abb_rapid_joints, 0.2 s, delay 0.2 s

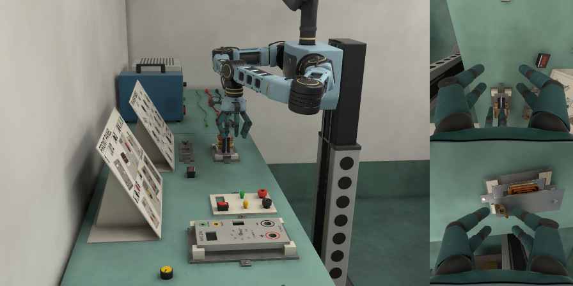R joints 87 10 -93 105 86 -88 -167, 344 53 114, 0 0 -100, -13 -99 0, 36, tips 19 -26 131, 19 26 131, -19 26 131, -19 -26 131. L joints 76 70 -72 132 -91 97 60, 363 236 161, 0 0 -100, 100 -1 0, 55, tips 19 36 131, 19 -35 131, -19 -35 131, -19 36 131. Torso joints 728. Base. Camera 581 1778 635, -9 -95 -31, -100 10 1
T_ROB_R: MoveAbsJ [86.6,9.5,-92.6,105.4,85.5,-87.8,-166.5], vmax, fine, tool0;
T_ROB_R: g_MoveTo 36.1;
T_ROB_R: Set_thumb [19.0,-26.4,131.1];
T_ROB_R: Set_index [18.6,26.0,130.9];
T_ROB_R: Set_middle [-18.6,26.5,131.3];
T_ROB_R: Set_ring [-18.6,-26.3,131.0];
T_ROB_L: MoveAbsJ [76.1,70.0,-72.0,131.6,-90.5,96.7,60.5], vmax, fine, tool0;
T_ROB_L: g_MoveTo 55.3;
T_ROB_L: Set_thumb [18.6,36.0,130.5];
T_ROB_L: Set_index [18.6,-35.4,130.9];
T_ROB_L: Set_middle [-18.6,-35.3,130.7];
T_ROB_L: Set_ring [-18.6,35.8,131.0];
Set_torso [728.3];
Set_base [0.0,0.0,0.0];

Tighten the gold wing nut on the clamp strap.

T_ROB_R: MoveAbsJ [86.4,9.7,-92.7,105.3,85.4,-87.7,-166.7], vmax, fine, tool0;
T_ROB_R: g_MoveTo 12.8;
T_ROB_R: Set_thumb [19.0,-14.4,131.1];
T_ROB_R: Set_index [18.6,14.9,131.0];
T_ROB_R: Set_middle [-18.6,14.5,131.3];
T_ROB_R: Set_ring [-18.6,-14.3,131.0];
T_ROB_L: g_MoveTo 56.0;
T_ROB_L: Set_thumb [18.6,36.2,130.5];
T_ROB_L: Set_index [18.6,-35.8,131.0];
T_ROB_L: Set_middle [-18.6,-35.6,130.7];
T_ROB_L: Set_ring [-18.6,36.4,131.0];
Set_base [0.0,-0.2,0.0];
